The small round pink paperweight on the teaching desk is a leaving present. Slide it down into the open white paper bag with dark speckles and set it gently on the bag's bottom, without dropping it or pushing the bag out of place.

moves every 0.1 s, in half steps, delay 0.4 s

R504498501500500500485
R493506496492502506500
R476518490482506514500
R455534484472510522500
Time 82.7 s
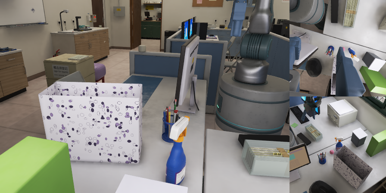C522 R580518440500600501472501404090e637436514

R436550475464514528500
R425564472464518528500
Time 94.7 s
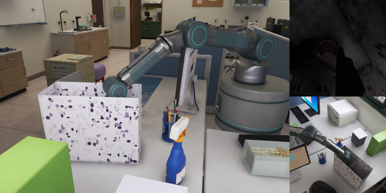C522 R460628437476597496417477450066e551519475

R515434504500502502500
R518418503500504502500
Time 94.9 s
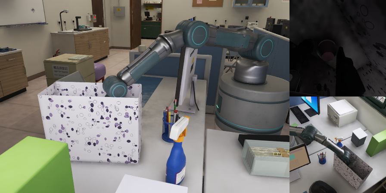C522 R460628437476597496417477450066e551519475

R516404502497504503500
R515398500495502505500
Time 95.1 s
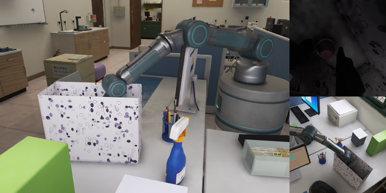C522 R459625436476597496417477450066e551518475

R511394499495502505500
R507394498494502507500
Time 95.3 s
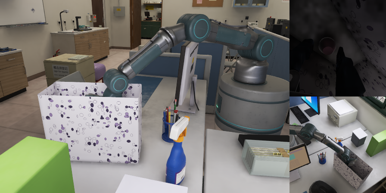C522 R460619437475597496416476450066e553511476

R505394497492502508500
R503394497492500508500
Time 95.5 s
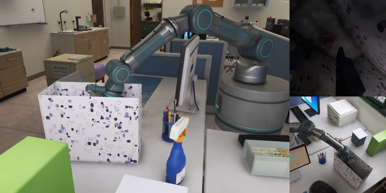C522 R462609437473596496416475452066e556502477

R501392496493500511500
R501392496493500511500
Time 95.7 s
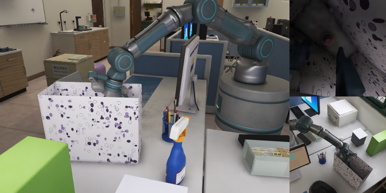C522 R463598437471596494416472453066e559494478

R502394499491500512500
R500394498491498512524
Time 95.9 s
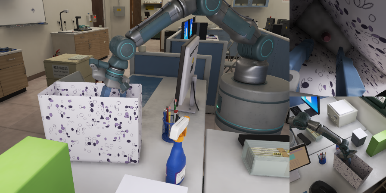C522 R463587436468594491417468455066e562487480

R504394499493498511500
R512396503496498507500
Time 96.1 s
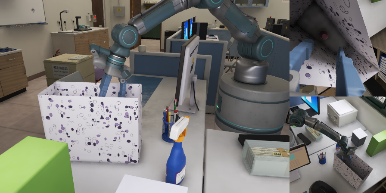C522 R463576435464593489418463455066e566480482

R530408512
R548424521
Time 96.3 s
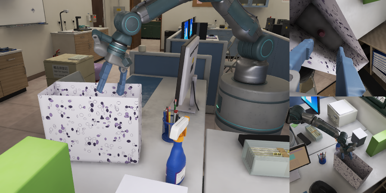C522 R463565435460591486420458457066e570474484

R554446524
R546464520
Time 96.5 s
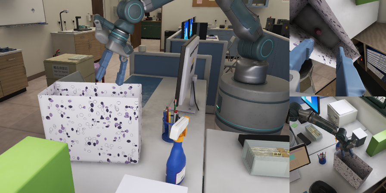C522 R463554435457589483422454457066e573469486

R526482511
R509494504
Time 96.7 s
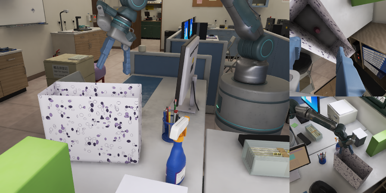C522 R465544436456588482423453457090e578465488

hold
hold
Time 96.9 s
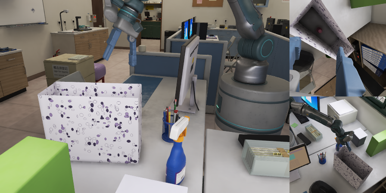C522 R471538438455588482423452457090e583459491

hold
hold
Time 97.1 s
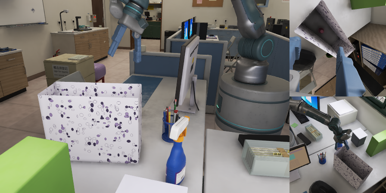C522 R474536439455588482423452457090e586457492

R505496503
hold
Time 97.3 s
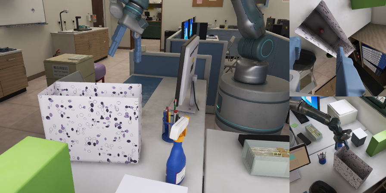C522 R474536439456588482423453457090e586457492

hold
R504496501
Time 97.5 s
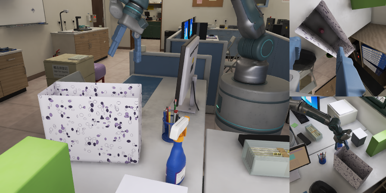C522 R474536439456588482423453457090e586457492

hold
hold
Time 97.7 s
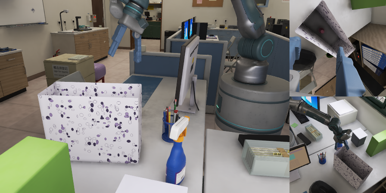C522 R474536439456588482423453457090e586457492

hold
hold
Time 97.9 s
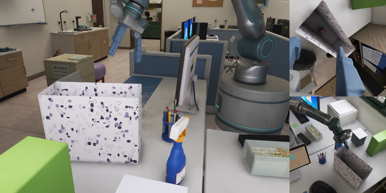C522 R474536440456588482423453457090e586456492

hold
hold
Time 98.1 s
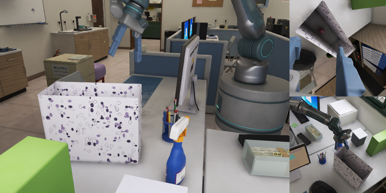C522 R474536439456588482423453457090e586456492

hold
hold
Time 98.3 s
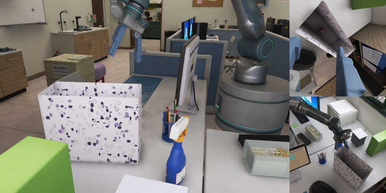C522 R474536439456588482423453457090e586456492

hold
hold
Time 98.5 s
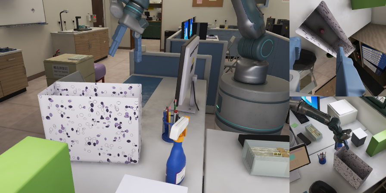C522 R474536439456588482423453457090e586456492

done
